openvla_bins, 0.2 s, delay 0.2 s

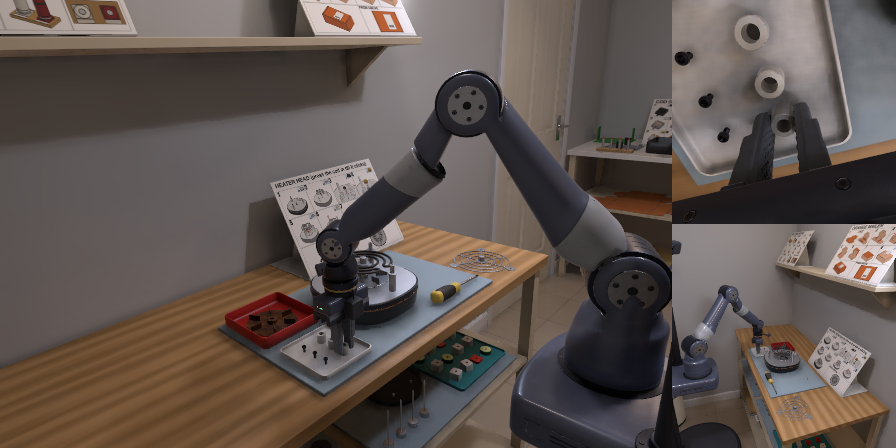R 16 244 971, 5 95 32, 71 -26 65, 19. Base. Camera 571, -5 -95 -31

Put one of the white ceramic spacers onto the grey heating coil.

127 120 127 128 128 128 0 128 128 128
